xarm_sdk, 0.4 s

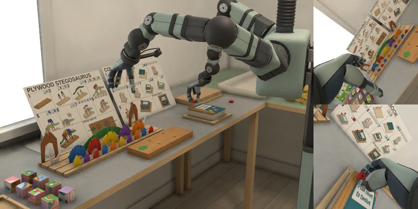R 492 -307 97, -1 1 -100, 94 -35 -1, 19, tips 13 24 104, 20 56 105, 5 53 105, -8 35 47. L 530 372 325, -1 0 -100, -91 41 1, 81, tips 13 10 103, 18 -89 104, 3 -89 105, -11 -90 102. Base. Camera -111 1612 694, 37 -88 -30, -92 -39 0
right.set_servo_cartesian([491.8, -306.8, 97.5, -179.4, -0.2, 69.8])
right.set_gripper_position(196)
right.move_thumb(12.9, 23.6, 103.9)
right.move_index(19.9, 56.3, 105.1)
right.move_middle(4.5, 53.2, 104.5)
right.move_ring(-8.2, 35.2, 46.9)
left.set_servo_cartesian([530.4, 372.4, 324.8, 179.6, 0.1, -114.1])
left.set_gripper_position(850)
left.move_thumb(12.6, 10.3, 103.3)
left.move_index(17.7, -89.0, 104.3)
left.move_middle(3.4, -89.5, 105.3)
left.move_ring(-10.6, -90.1, 102.1)
base.move(0.0, 0.0, 0.0)

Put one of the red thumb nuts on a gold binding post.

right.set_servo_cartesian([491.0, -307.6, 91.7, -179.3, -0.8, 69.8])
right.set_gripper_position(42)
right.move_thumb(13.8, 36.0, 100.4)
right.move_index(18.9, 49.9, 103.5)
right.move_middle(4.5, 46.9, 102.0)
right.move_ring(-8.1, 35.3, 46.9)
left.set_servo_cartesian([530.2, 372.3, 325.0, 179.6, 0.2, -114.1])
base.move(0.0, 0.1, 0.0)
